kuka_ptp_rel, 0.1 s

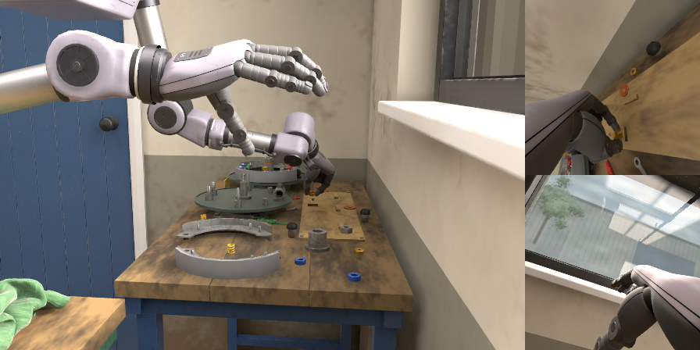R joints -37 8 140 6 -20 19, 381 -256 310, 70 26 -67, 71 -17 68, 96, tips 15 -12 123, 26 105 124, 5 106 125, -16 106 122, -40 102 103. L joints 1 13 77 -32 -64 35, 417 489 52, -30 40 -87, -83 -55 3, 4, tips 14 -33 124, 22 -60 125, 5 -44 67, -12 -41 60, -27 -38 55. Torso joints 618. Base. Camera 423 -826 346, -11 98 -19, 99 11 0

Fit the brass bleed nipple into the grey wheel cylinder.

R: PTP_REL {A1 0.01, A2 -0.10, A3 0.04, A4 0.14, A5 -0.05, A6 -0.20}
L: PTP_REL {A1 -2.62, A2 4.42, A3 5.24, A4 11.77, A5 -1.12, A6 -3.33}
L: GRIP(0.0)
